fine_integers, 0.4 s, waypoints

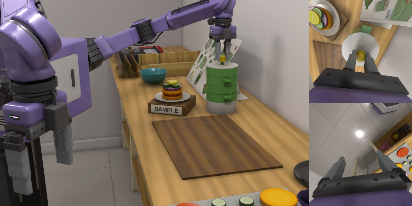R 468 -501 249, 0 0 -100, 0 100 0, 94. L 482 581 222, 0 0 -100, 81 59 0, 27. Base. Camera 867 -954 543, -39 87 -31, 92 40 -3
46781,-50121,24870,-3,31412,-5,9400,48191,58071,22203,-14285,-27953,-1,2655,0,0,0

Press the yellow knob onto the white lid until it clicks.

46802,-50050,24768,-2,31410,-1,9400,48191,58071,19803,-14305,-28002,-15,124,-4,-1,4
